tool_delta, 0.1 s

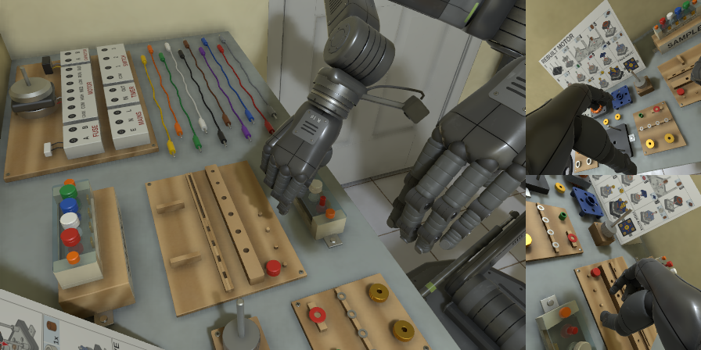R 52 438 429, -15 99 5, -57 -5 -82, 17, tips 14 24 124, 15 69 125, 6 43 74, -10 40 66, -22 39 60. L 179 277 276, 0 100 0, 86 0 51, 96, tips 15 12 123, 21 -106 124, 4 -106 125, -13 -107 122, -28 -104 102. Camera 517, 1 67 74, 100 -2 0

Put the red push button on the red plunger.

R511534510496496480501t500499500i500500500m500500500r500500499l500500500 L500500500500500500500
